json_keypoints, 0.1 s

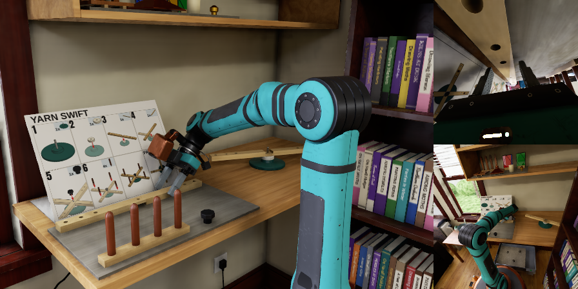R 587 19 31, -1 67 -74, -100 -1 0, 56. Camera -299 657 481, 69 -67 -28, -69 -72 2
{"arm": {"points": [588.3, -61.3, 119.9, 625.0, 19.6, 30.8, 549.5, 18.9, 31.1]}}

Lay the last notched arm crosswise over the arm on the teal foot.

{"arm": {"points": [587.5, -3.3, 116.3, 624.7, 78.1, 27.9, 549.1, 77.4, 27.8]}}
